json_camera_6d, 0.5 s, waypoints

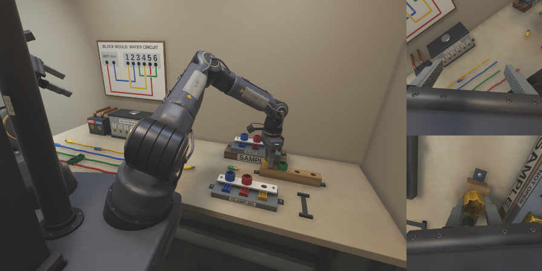R 266 109 878, -1 92 39, -5 -39 92, 33. L -480 -178 735, 50 28 82, 55 63 -55, 110. Base. Camera 491, 2 -92 -38
{"right": {"position": [0.266, 0.109, 0.878], "rotation": [-0.999, 0.010, -0.054, -0.053, -0.386, 0.921], "gripper": 0.033}, "left": {"position": [-0.480, -0.178, 0.735], "rotation": [0.674, -0.721, -0.162, 0.545, 0.633, -0.549], "gripper": 0.110}, "base": [0.000, 0.000, 0.000]}

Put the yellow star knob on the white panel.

{"right": {"position": [0.264, 0.065, 0.851], "rotation": [-0.962, 0.093, -0.256, -0.272, -0.373, 0.887], "gripper": 0.000}, "left": {"position": [-0.480, -0.178, 0.735], "rotation": [0.674, -0.721, -0.163, 0.545, 0.634, -0.548], "gripper": 0.110}, "base": [0.000, 0.000, 0.000]}
